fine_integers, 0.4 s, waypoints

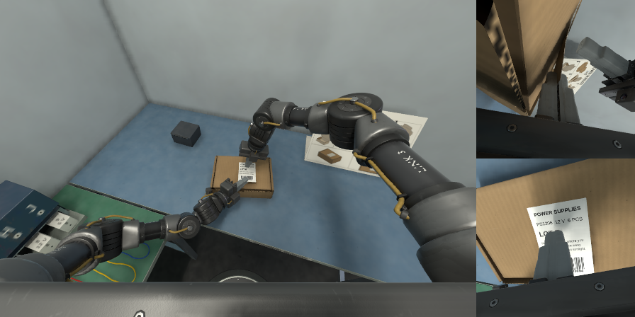R 595 -41 112, 1 21 -98, -4 -98 -21, 0. L 522 -27 91, 71 -68 -18, 24 -1 97, 0. Base. Head 0 52. Camera 126 1 752, 62 0 -79, 0 -100 0
59479,-4097,11199,-29320,614,-36,0,52210,-2724,9070,15731,8291,4703,31,0,0,0,14,9068

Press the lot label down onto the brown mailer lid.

59471,-4145,9828,-29308,622,-71,153,52205,-2758,9086,15735,8285,4708,0,-3,0,5,10,9061
